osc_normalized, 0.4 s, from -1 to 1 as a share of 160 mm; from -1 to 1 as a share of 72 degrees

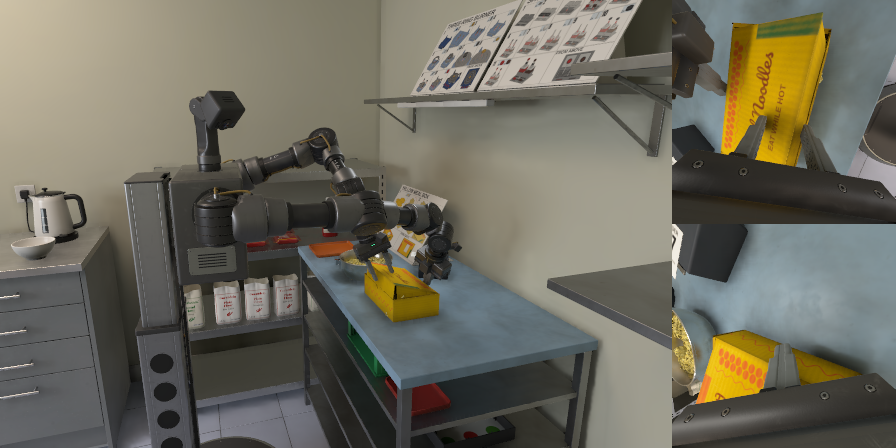R 714 -19 919, 3 47 -88, 46 -79 -40, 0. L 565 -5 960, 36 -12 -93, -93 -5 -35, 48. Base. Camera 99 -1309 1479, 22 94 -25, 97 -24 -1

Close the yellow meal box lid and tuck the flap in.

[0.001, 0.003, 0.000, 0.000, 0.000, 0.000, 1.00, -0.039, -0.005, -0.091, -0.004, 0.160, 0.001, -0.03, 0.000, 0.000, 0.000]
